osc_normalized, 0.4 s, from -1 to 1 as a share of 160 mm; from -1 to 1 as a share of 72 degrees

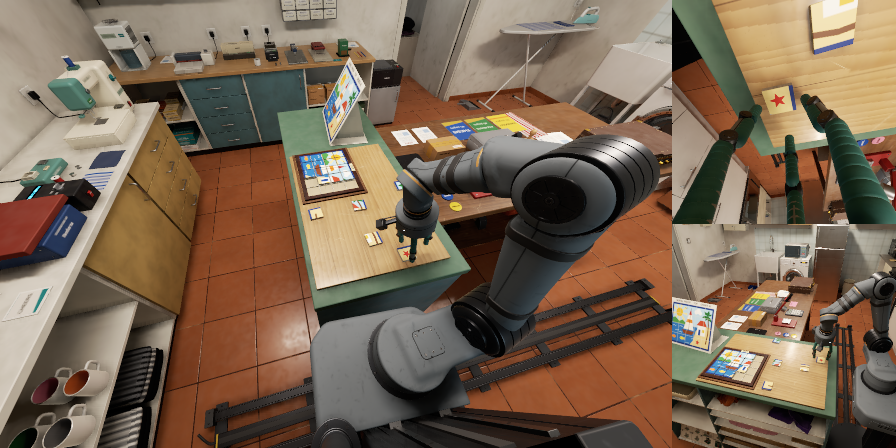R 338 -146 53, 3 -24 -97, 82 57 -11, 70. Base. Head -10 52. Camera 14 156 647, 60 -11 -79, -18 -98 0

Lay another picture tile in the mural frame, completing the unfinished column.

[-0.001, -0.001, -0.038, 0.001, 0.005, -0.007, -0.09, 0.000, 0.000, 0.000, 0.000, 0.000]
